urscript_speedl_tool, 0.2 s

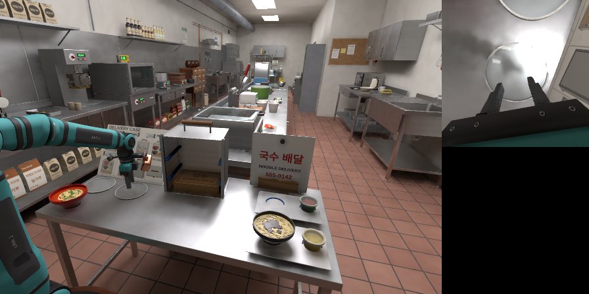R -448 584 987, 0 100 0, -10 0 99, 50. Base. Camera 634, 0 36 93, 100 -1 0

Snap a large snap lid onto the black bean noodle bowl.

speedl(in_tool([0.003, 0.004, 0.021, 0.00, 0.00, 0.00]), a=5)
rq_move(138)
set_base([0.000, 0.000, 0.00])
